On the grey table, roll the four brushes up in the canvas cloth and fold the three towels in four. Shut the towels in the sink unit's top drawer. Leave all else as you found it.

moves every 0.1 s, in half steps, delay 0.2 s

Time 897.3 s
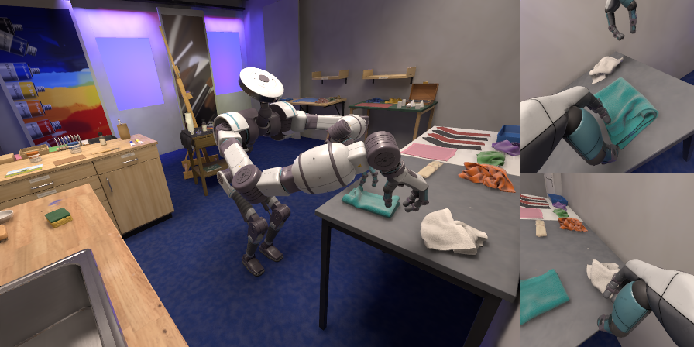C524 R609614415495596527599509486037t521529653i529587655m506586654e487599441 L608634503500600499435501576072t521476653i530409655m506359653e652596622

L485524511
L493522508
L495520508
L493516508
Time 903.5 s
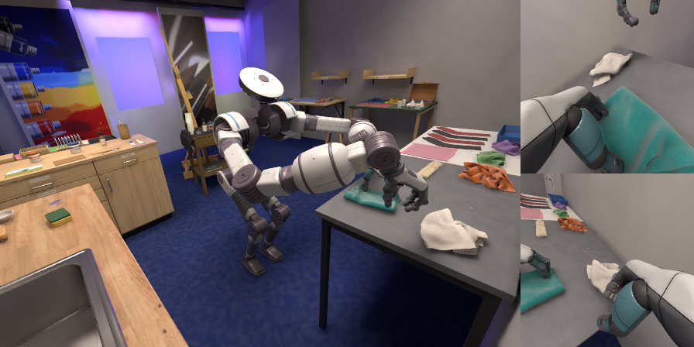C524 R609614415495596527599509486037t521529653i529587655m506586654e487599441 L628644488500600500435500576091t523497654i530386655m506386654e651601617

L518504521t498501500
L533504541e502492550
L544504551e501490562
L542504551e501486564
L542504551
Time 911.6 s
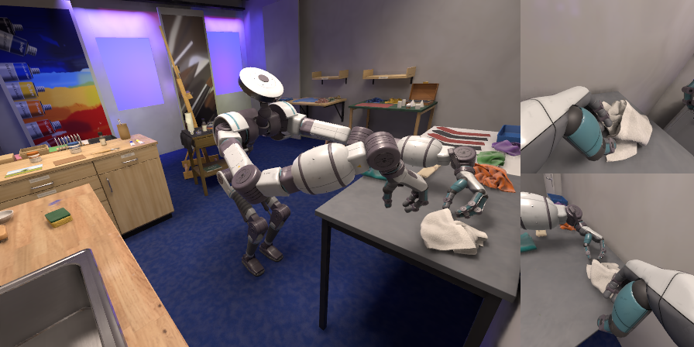C524 R609614415495596527599509486037t521529653i529587655m506586654e487599441 L676640437428564473465500594025t521464653i530419654m506419654e631603559

L478518492
L480518493
L486512495
L494506498
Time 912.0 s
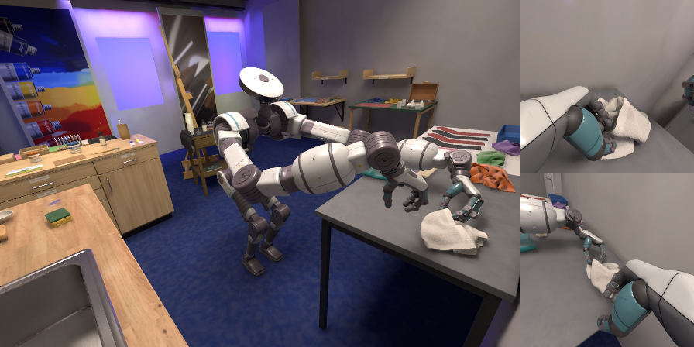C524 R609614415495596527599509486037t521529653i529587655m506586654e487599441 L672643436428564473465500594025t521465653i530419654m506419654e632606562

hold
hold
L496500498t500499500i500499500
L492500497t500496500i500503500m500504500
Lt500495500
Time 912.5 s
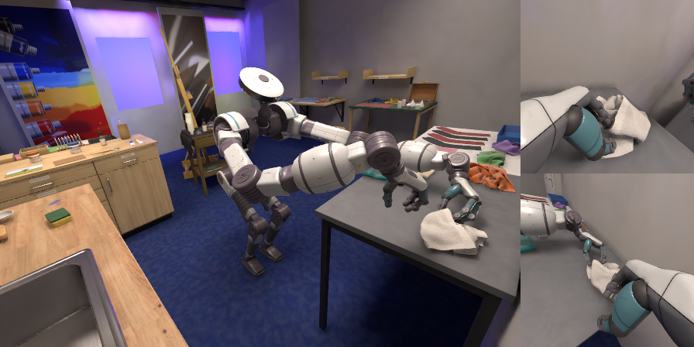C524 R609614415495596527599509486037t521529653i529587655m506586654e487599441 L671644435428564473465500594025t521465653i530419654m506419654e632608563

Lt500495500i500504500m500505500
L500500500t500496500i500504500m500505500
Lt500496500i500504500m500505500
Lt500496500i500504500m500505500
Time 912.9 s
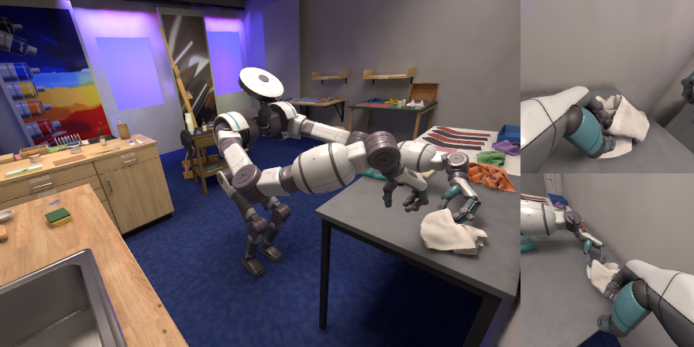C524 R609614415495596527599509486037t521529653i529587655m506586654e487599441 L670644435428564473465500594017t521460653i530422654m506423654e632609564

Lt500496500i500504500m500505500
Lt500496500i500504500m500505500
Lt500496500i500504500m500505500
Lt500496500i500504500m500505500
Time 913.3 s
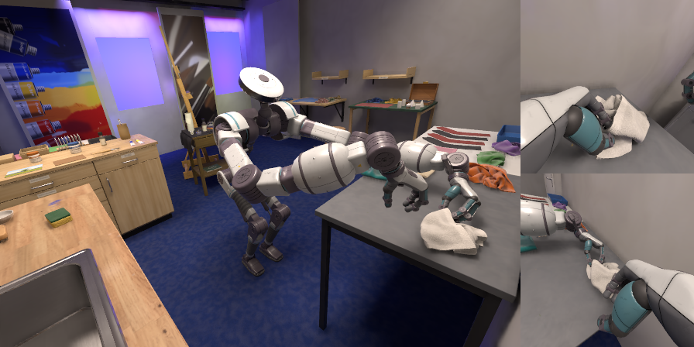C524 R609614415495596527599509486037t521529653i529587655m506586654e487599441 L670644435428564473465500594006t522455653i530427654m506430654e632609564

Lt500495500i500505500m500505500
Lt500494500i500505500m500506500
Lt500497499i500506499
L500498500i500508499e504492506
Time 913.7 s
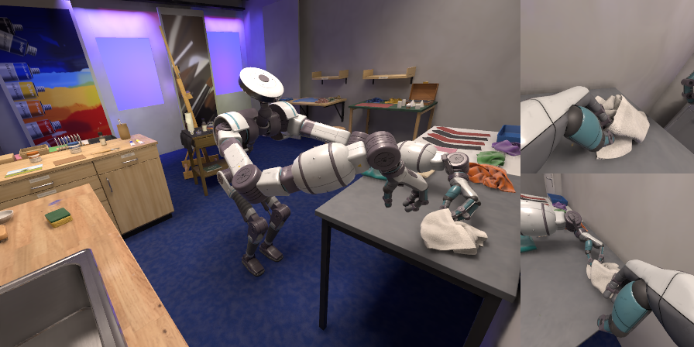C524 R609614415495596527599509486037t521529653i529587655m506586654e487599441 L670644435428564473465500594000t522452654i530431655m506435655e632609564

L499480508500498496500t500490497i499506498m500504498
L499456518503494490500t501477493i499512495m500507496
L498442526505492488500t503467487i499518491m501510494
L498440528505492488500t503465485i499521490m501511493
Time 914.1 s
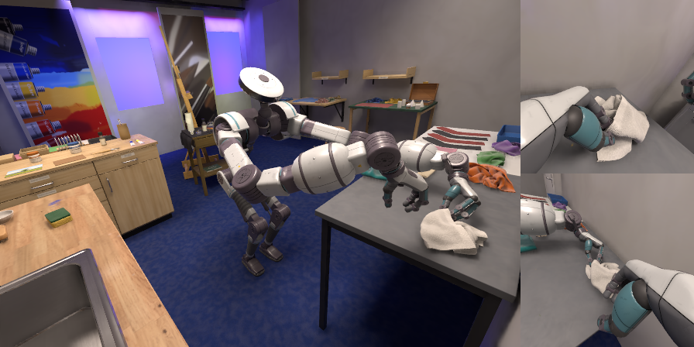C524 R609614415495596527599509486037t521529653i529587655m506586654e487599441 L670641436430566473464500593000t522454655i530434656m506438656e636608570

L496442526505492488500
L496446522505492488500t502467486i494519491
L499464514i491517492m502508495
Li494519492m503508496
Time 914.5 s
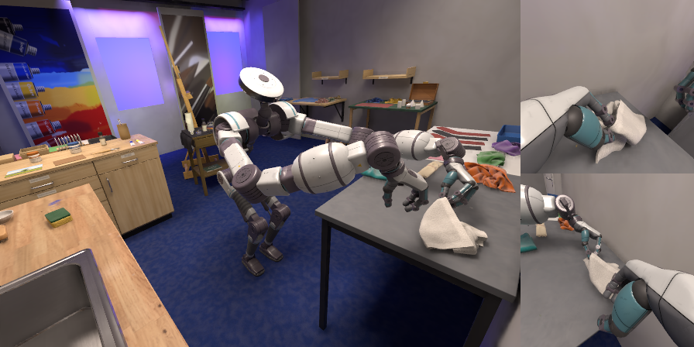C524 R609614415495596527599509486037t521529653i529587655m506586654e487599441 L670631441437572471459500591000t524450654i538436655m504440654e641605580

L500500500i499522491
hold
Li491519491
Li489516492
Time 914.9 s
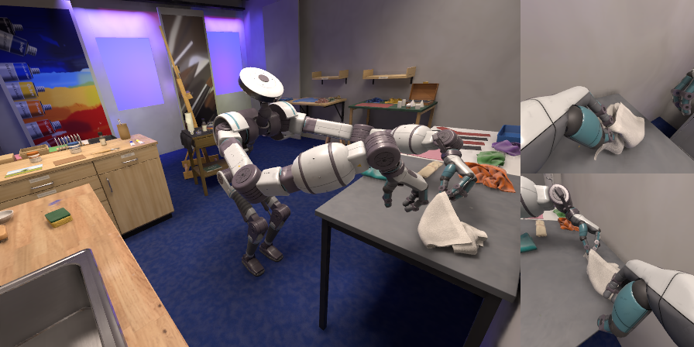C524 R609614415495596527599509486037t521529653i529587655m506586654e487599441 L670626442440574471457500590000t525449654i538434655m506439654e643603583

Li491518492
Li497522491
L500500500i499524490
hold
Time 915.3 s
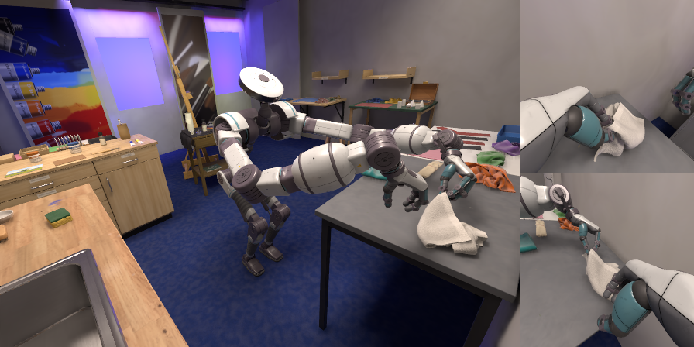C524 R609614415495596527599509486037t521529653i529587655m506586654e487599441 L670626442439574471457500590000t524448654i529431656m506438654e643603583

Li490518491m500510494
Li489516492
Li491518492
Lt502471487i494520491m501511495
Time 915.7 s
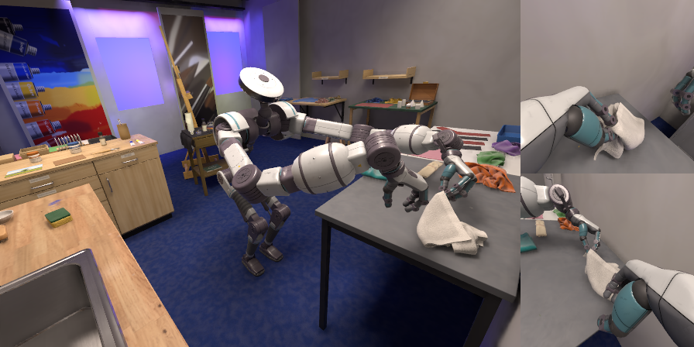C524 R609614415495596527599509486037t521529653i529587655m506586654e487599441 L670626442439574471457500590000t524448654i538435655m506438654e643603583

hold
Li496521491
Li499524490
hold
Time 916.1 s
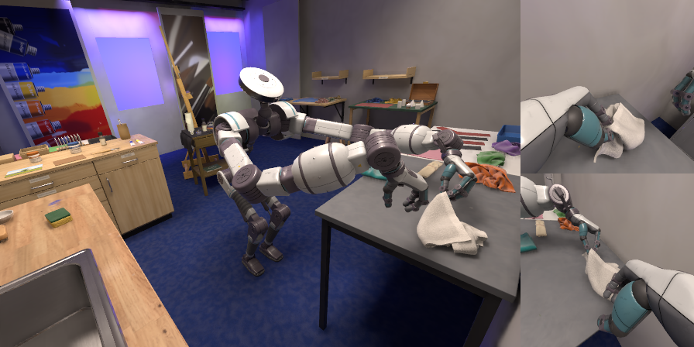C524 R609614415495596527599509486037t521529653i529587655m506586654e487599441 L670626442439574471457500590000t521448653i530431656m505438654e643603584

Li495522490
hold
hold
hold
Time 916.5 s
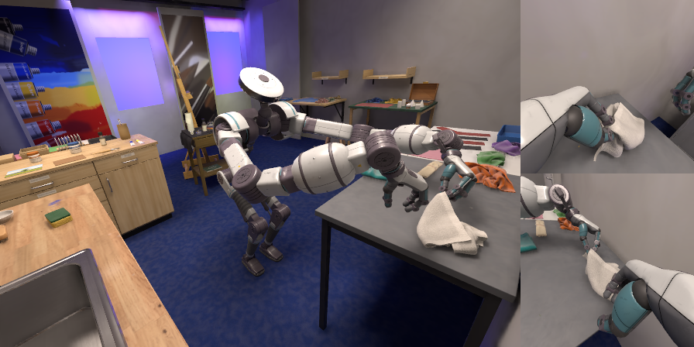C524 R609614415495596527599509486037t521529653i529587655m506586654e487599441 L670626442439574471457500590000t522447653i532433656m505438655e643603583

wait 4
R496500500502502500500t500499500m500501500 L498494500500500496500
R492498499502504498500t500495500i500504500m500505500 L498488500502502494500
R486496499504504496500t500494500i500506500m500506500 L496480500503504490500
R480494497506506496500m500505500 L494474498503504486500
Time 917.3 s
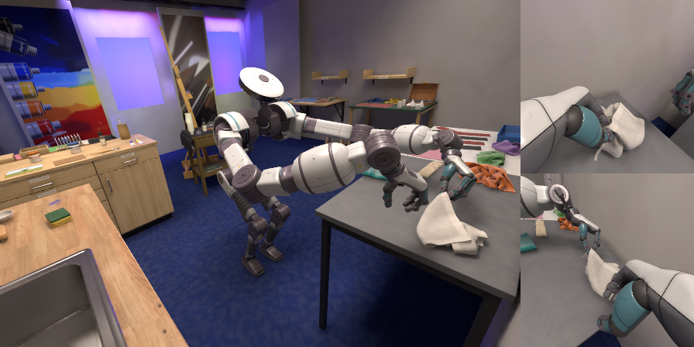C524 R609614415496596527599509486038t521529653i529587655m506587654e486599441 L670626442440575471457501590000t522448653i527431656m505438655e644602584

R476494496508508497500 L490468497505506482500e506462496
R474490496508508495500 L490462499505508480500
R472490498510508495500 L488458499505508480500
R470492498510510495500 L488462501505508480500
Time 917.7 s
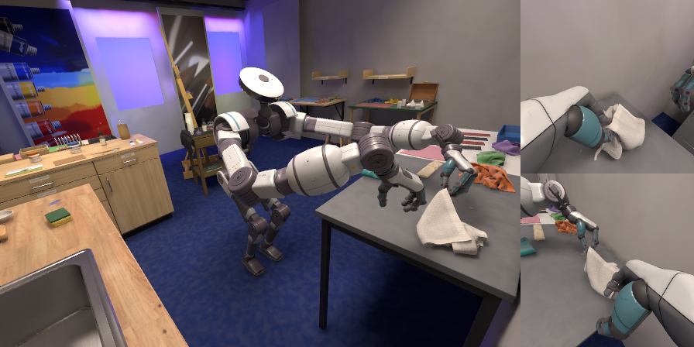C524 R605612415500595532598507481049t521524653i530593655m505593654e481601440 L668620442447582476461502592000t522448653i527431656m505438655e644596583

R472494496510510495500 L488462499508508478500
R472492496510508495500 L488462501508508478500
R474492498510508495500 L486458501505508480500
R474492498508508495500 L486462501505508480500
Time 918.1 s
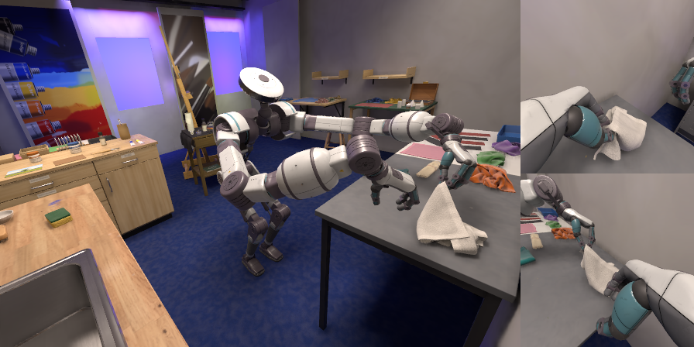C524 R600611415506592538597504475049t521524653i530593655m505593654e473604439 L667613443459589482466503594000t522448653i527431656m505438655e645589582

R474492498508510495500 L488462501505508480500
R476492498510510495500 L486462503506508478500
R476494498510510495500 L488460503506508478500e500460500
R476492500510508495500 L488462503506508478500
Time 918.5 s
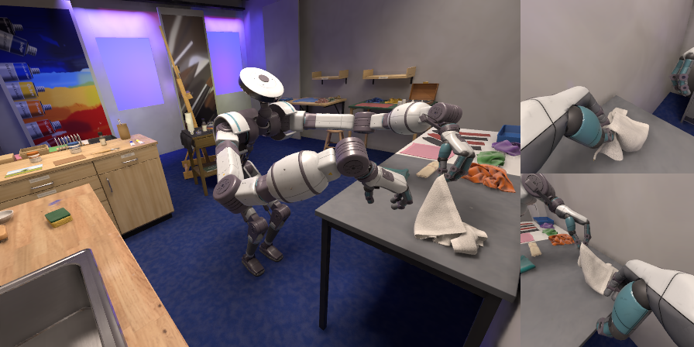C524 R595609415512589543595502469049t521524653i530593655m505593654e466607439 L664605443471595488472504596000t522448653i526431656m505438655e645583581

R478494500510508495500 L486462505505508480500
R478492500510508495500 L486464505507506480500
R482492503510510495500e468504500 L486464505507508480500
R482492503508510495500 L486464505505508480500
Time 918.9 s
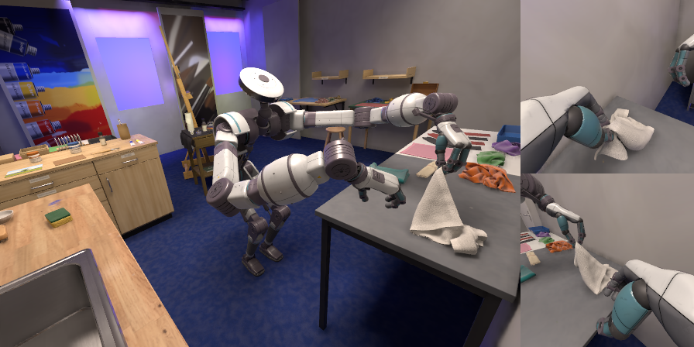C524 R591607415518586548593501464049t521524653i530593655m505593654e462610439 L663598444484598492477504597000t522448653i526431656m505438655e645577581

R482492503508508495500 L488464505505508480500
R484494505510508495500 L487464507506508478500
R486492503510510495500 L487464507506508478500
R486494505510508495500 L487466507505508480500
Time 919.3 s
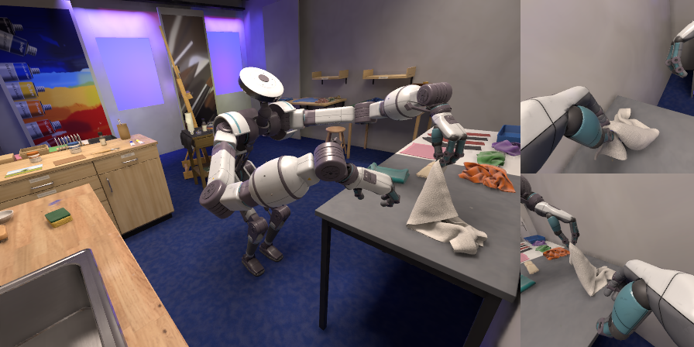C524 R587606415524582552591500458049t521524653i530593655m505593654e455611439 L660591445498600497483503599000t522448653i526431656m505438655e644571580

R487492509510508495500 L487464509505508480500
R489494507508508495500 L487466509505508480500e496466502
R491494507509508493500 L487464511501508480500
R489492509509508493500 L487466511497510480500
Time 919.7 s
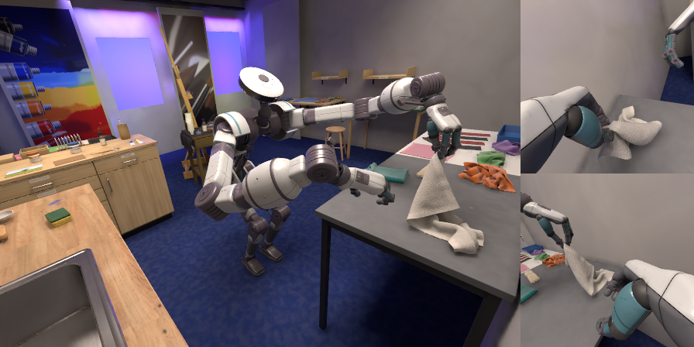C524 R584604417531577556588500452049t521524653i530593655m505593654e450613440 L658583447513599500489501599000t522448653i526431656m505438655e643565580

R489496509511508493500 L487470513497512482500
R491492507509508491500 L487466513497512482500
R491494507509508491500 L487466513495512482500
R489494509509508493500 L485468515495512482500
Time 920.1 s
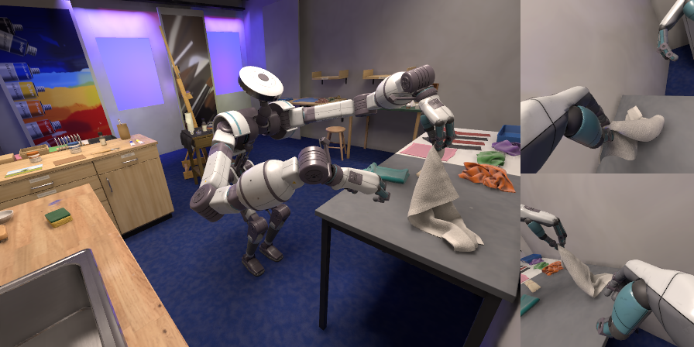C524 R583602419538572558584499446049t521524653i530593655m505593654e445615441 L656576449527596498496503600000t522448653i526431656m505438655e644560583

R489492509509508493500 L485466515495512482500
R491492509509508493500 L485466515497512482500e502482524
R491494509511506493500e478518504 L485468515497512482500
R491496507511506493500e475510506 L485470517497512482500
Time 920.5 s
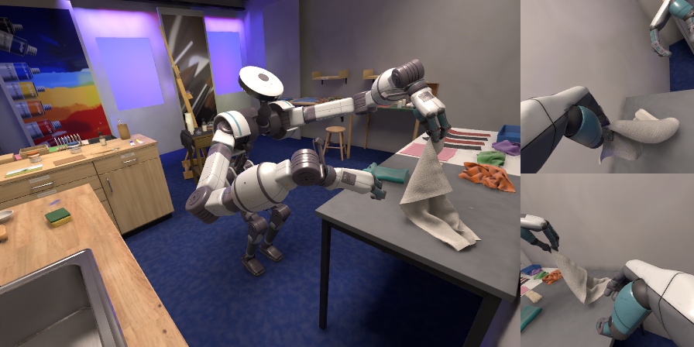C524 R581601420546566560581497441049t521524653i530593655m505593654e439618442 L654569452539592492505506600000t522448653i526431656m505438655e645558588

R490486505509508491500 L483462517495512482500
R489496509509508493500 L482472521495510482500
R491494509509508493500 L485470519495512482500
R493496508509508493500 L485470517495512482500
